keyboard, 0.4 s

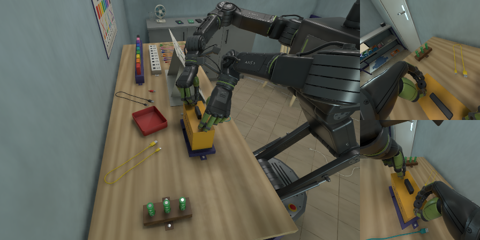R 55 427 594, 25 95 -20, -63 0 -78, 21, tips 15 29 125, 24 65 125, 6 64 125, -10 43 56, -22 42 51. L 82 425 458, -29 96 6, 20 0 98, 22, tips 15 -28 124, 24 -65 126, 6 -65 125, -10 -43 56, -22 -41 51. Base. Camera 566, 0 67 74, 100 0 0

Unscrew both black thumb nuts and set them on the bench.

R> d1 e13 z12 thumb 0 -7 0 index 0 4 0 middle 0 7 0 ring 0 -2 4 little 0 -1 3 L> a1 s1 e38 z12 thumb 0 4 0 index 0 -6 -1 middle 0 -7 0 ring 0 1 3 little 0 1 3
